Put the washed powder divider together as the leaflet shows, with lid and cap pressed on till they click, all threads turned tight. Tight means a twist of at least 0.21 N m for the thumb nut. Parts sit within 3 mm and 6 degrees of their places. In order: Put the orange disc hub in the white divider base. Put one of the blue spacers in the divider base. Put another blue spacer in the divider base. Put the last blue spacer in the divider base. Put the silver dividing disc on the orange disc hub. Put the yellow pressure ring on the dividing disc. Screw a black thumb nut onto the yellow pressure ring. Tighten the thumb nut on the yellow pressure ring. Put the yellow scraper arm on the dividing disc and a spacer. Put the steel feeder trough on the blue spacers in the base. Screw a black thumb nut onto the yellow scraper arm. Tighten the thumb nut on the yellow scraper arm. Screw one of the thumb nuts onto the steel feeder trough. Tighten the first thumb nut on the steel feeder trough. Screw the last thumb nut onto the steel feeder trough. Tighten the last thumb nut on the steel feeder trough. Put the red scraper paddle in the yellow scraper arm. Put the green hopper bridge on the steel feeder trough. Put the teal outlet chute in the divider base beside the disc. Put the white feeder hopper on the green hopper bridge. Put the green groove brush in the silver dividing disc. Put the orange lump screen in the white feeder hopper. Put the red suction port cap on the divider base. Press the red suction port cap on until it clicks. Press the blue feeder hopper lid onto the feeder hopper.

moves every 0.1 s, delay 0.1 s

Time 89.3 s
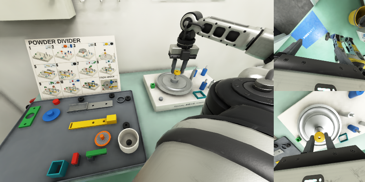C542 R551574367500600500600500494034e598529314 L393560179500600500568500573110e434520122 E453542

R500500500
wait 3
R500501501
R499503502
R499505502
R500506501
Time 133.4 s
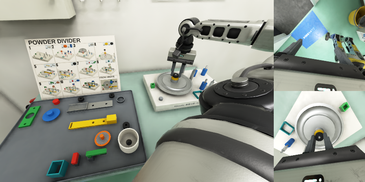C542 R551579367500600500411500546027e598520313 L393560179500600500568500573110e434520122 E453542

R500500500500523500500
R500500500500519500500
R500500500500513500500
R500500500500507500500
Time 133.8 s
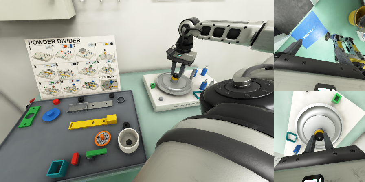C542 R551579367500600500427500568029e598521313 L393560179500600500568500573110e434520122 E453542

R500500500500504500500
hold
hold
R500500500500501500510
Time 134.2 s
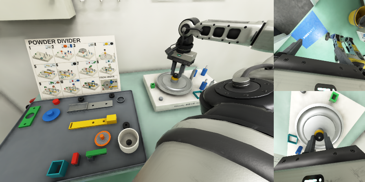C542 R551579367500600500430500571029e598521313 L393560179500600500568500573110e434520122 E453542

hold
hold
hold
R500499500
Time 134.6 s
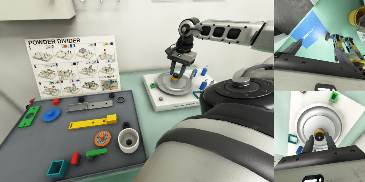C542 R551579367500600500430500572039e598521313 L393560179500600500568500573110e434520122 E453542

R500491500
R498482499500500500509
R494481496500499500500
R488484493500496500500
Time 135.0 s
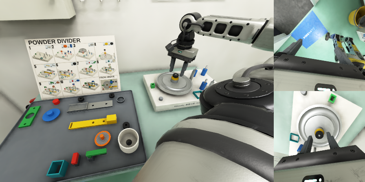C542 R549573366500600500430500571048e598521313 L393560179500600500568500573110e434520122 E453542

R482490490500491500500
R478496488500487500500
R477501488500484500500
R478503488500482500500
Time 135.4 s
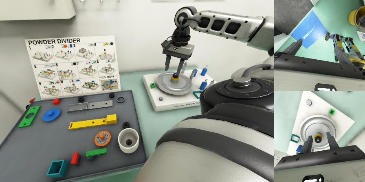C542 R541570362500600500418500557048e596522316 L393560179500600500568500573110e434520122 E453542

R478504488499481500500
R478504488499481500500
R478504488500481500500
R479505487500482500500
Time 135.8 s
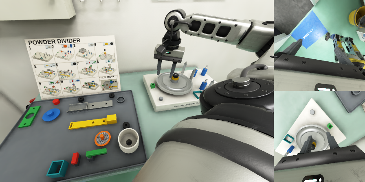C542 R531572356501600500405501531048e593525320 L393560179500600500568500573110e434520122 E453542

R479505487500482500500
R478504488500481501500
R478504488500481501500
R478505488500481500500
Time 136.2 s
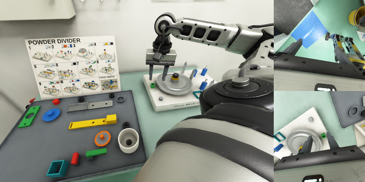C542 R521574351500600500400500503048e588528325 L393560179500600500568500573110e434520122 E453542

R478505488500481500500
R479505488500482500500
R479505488500482500500
R478504488499481500500
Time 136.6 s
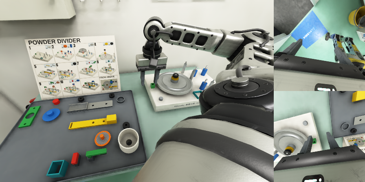C542 R512576346500600500403500475048e581533332 L393560179500600500568500573110e434520122 E453542

R478504488499481500500
R478505488500481500500
R479505488500481500500
R479504488500482501500
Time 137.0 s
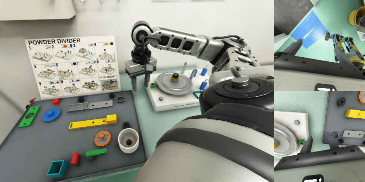C542 R502578340501600500415500448048e572538337 L393560179500600500568500573110e434520122 E453542

R478504488500482501500e478506510
R478505488500481500500e477506510
R478504488500481500500e476509509
R479505488500482500500
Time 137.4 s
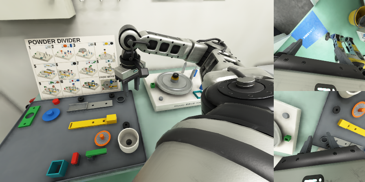C542 R493580335500600500433500426048e562542342 L393560179500600500568500573110e434520122 E453542

R479505488500482500500
R478504488500481500500
R478504488500481500500
R478505488500481501500e477502504
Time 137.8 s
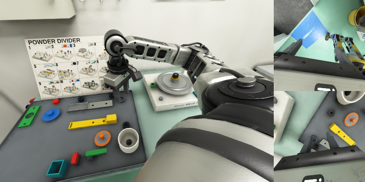C542 R483582330501600500457500410048e551546344 L393560179500600500568500573110e434520122 E453542

R479505487500482501500e479497504
R479504487500482500500
R478504488500481500500
R478505488499481500500e477496502
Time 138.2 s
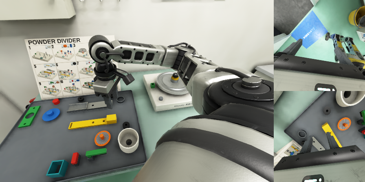C542 R475584325500600500480500402048e543545345 L393560179500600500568500573110e434520122 E453542

R479505488500481500500
R478505488500482501500
R478508488500487500500
R480511489500492500500
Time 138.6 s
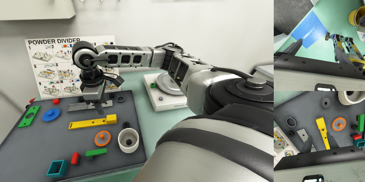C542 R464587319501600500509500400048e529546345 L393560179500600500568500573110e434520122 E453542

R486515492500496501500
R493518496
R498515499500499500500
R499509499
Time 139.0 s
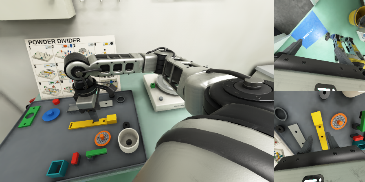C542 R460593317500600500514500401048e525549344 L393560179500600500568500573110e434520122 E453542

R500504499
hold
hold
hold
hold
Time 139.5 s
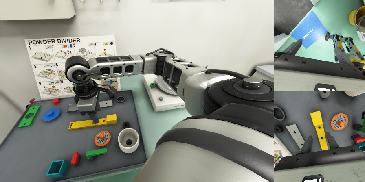C542 R460595317500600500514500401048e526550344 L393560179500600500568500573110e434520122 E453542

R501504498
R502509497
R502514498500499500500
R500517499
R500516499
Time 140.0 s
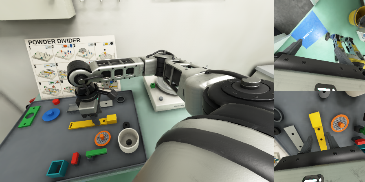C542 R460599316500600500515500401048e526552344 L393560179500600500568500573110e434520122 E453542

R500513500
R500509500
R500505500
R500502500
